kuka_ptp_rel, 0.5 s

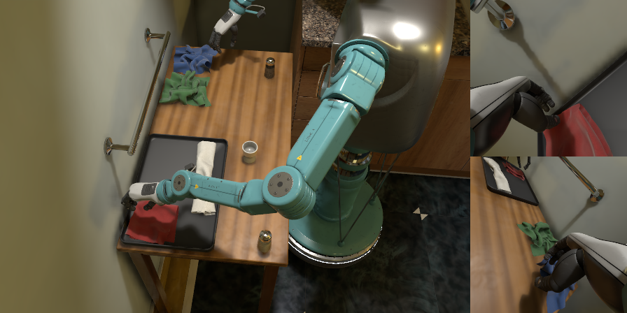R joints 97 41 -120 91 89 -23 0, 542 -165 112, 0 0 -100, 65 76 0, 40, tips 15 19 125, 21 75 126, 4 74 126. L joints 31 70 -50 83 17 -24 69, 538 525 74, 28 7 -96, -93 -25 -28, 19, tips 15 -30 124, 21 -64 125, 4 -64 125. Torso joints 305. Base. Camera 83 983 1107, 20 -56 -81, -94 -34 0

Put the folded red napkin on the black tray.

R: GRIP(40.8)
L: PTP_REL {A1 -0.09, A2 1.98, A3 -0.20, A4 3.73, A5 1.79, A6 -2.44, A7 -0.09}
L: GRIP(21.5)
